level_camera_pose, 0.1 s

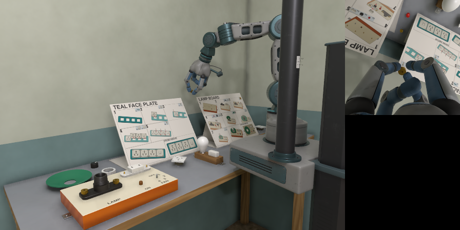R 102 60 1227, -32 87 38, -91 -18 -36, 15, tips 0 -18 160, 24 0 157, 0 16 158, 24 0 99. Base. Camera 374, 0 15 99, 100 2 0
R526515557468587538409482464015t500500500i500500500m500500500r500500500 B500500500

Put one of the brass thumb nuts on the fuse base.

R526515555468587537409482464001t500505498m500491496
